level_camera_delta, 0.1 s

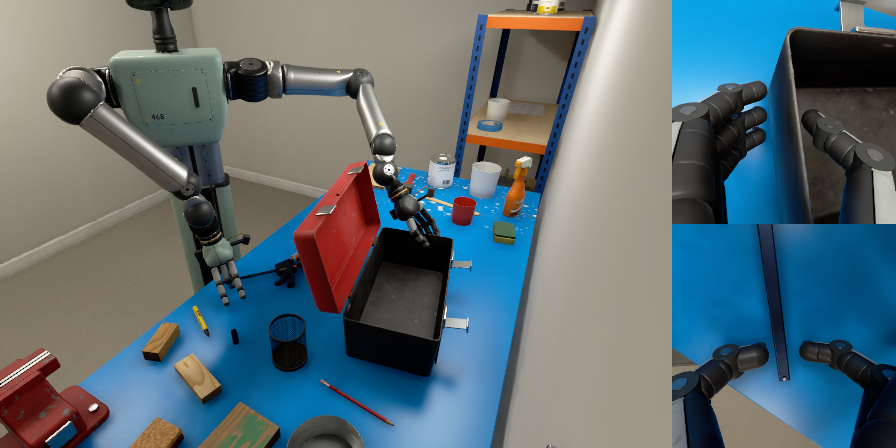R -299 707 859, 24 97 -1, 32 -9 -94, 23, tips 0 -21 129, 23 102 129, 0 19 130, -23 102 130. L 267 615 933, 52 71 -47, -47 -22 -86, 29, tips 0 25 145, 23 -23 147, 0 -22 147, -23 -23 147. Camera 714, 0 51 86, 100 0 0

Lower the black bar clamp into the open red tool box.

R499499500500500500499t500500500i500500500m500500500r500501498 L500499499500500500502t500502500i500498500m500498500r500498500
